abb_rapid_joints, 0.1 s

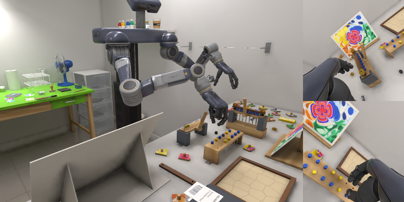R joints 22 64 -73 83 32 -79 52, 595 -66 161, -1 0 -100, 100 1 -1, 13, tips 15 33 124, 24 61 125, 7 61 126, -10 40 66, -22 39 59. L joints 67 63 -65 118 51 -92 33, 462 270 249, 0 0 -100, -100 0 0, 96, tips 15 12 123, 21 -106 124, 4 -106 125, -13 -107 122, -28 -104 102. Torso joints 615. Base. Camera 958 -848 509, -67 68 -29, 71 70 -1
T_ROB_R: MoveAbsJ [21.9,63.8,-72.6,82.7,32.0,-79.4,52.5], vmax, fine, tool0;
T_ROB_R: g_MoveTo 13.3;
T_ROB_R: Set_thumb [14.8,32.6,124.3];
T_ROB_R: Set_index [24.2,60.8,124.9];
T_ROB_R: Set_middle [6.6,61.0,125.6];
T_ROB_R: Set_ring [-10.0,39.7,65.6];
T_ROB_R: Set_little [-21.6,39.1,59.4];
T_ROB_L: MoveAbsJ [67.0,62.8,-65.2,117.6,51.3,-92.3,32.6], vmax, fine, tool0;
T_ROB_L: g_MoveTo 96.0;
T_ROB_L: Set_thumb [15.1,12.0,123.1];
T_ROB_L: Set_index [21.1,-105.7,124.2];
T_ROB_L: Set_middle [4.0,-106.2,125.3];
T_ROB_L: Set_ring [-12.5,-106.9,121.5];
T_ROB_L: Set_little [-28.1,-104.4,102.2];
Set_torso [614.7];
Set_base [0.0,0.0,0.0];

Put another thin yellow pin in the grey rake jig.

T_ROB_R: MoveAbsJ [22.4,59.2,-75.6,79.6,27.6,-73.4,53.1], vmax, fine, tool0;
T_ROB_R: g_MoveTo 13.5;
T_ROB_R: Set_thumb [14.1,33.2,124.1];
T_ROB_R: Set_index [24.2,60.0,124.6];
T_ROB_R: Set_middle [6.7,60.9,125.7];
T_ROB_R: Set_ring [-10.0,39.8,65.8];
T_ROB_R: Set_little [-21.1,39.2,58.6];
T_ROB_L: MoveAbsJ [67.1,62.6,-65.4,117.7,51.2,-92.2,32.6], vmax, fine, tool0;
Set_base [0.0,-0.1,0.0];
